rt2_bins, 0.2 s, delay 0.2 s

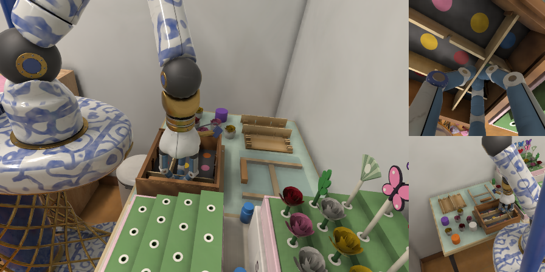R 373 -24 836, 1 1 -100, 0 -100 -1, 0, tips 0 -9 146, 6 4 145, -4 4 146. Base. Camera 441 -452 1247, -3 83 -55, 99 9 8

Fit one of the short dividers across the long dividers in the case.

0 128 128 128 128 128 128 255 128 114 136 143 137 141 112 138 142 128 128 128
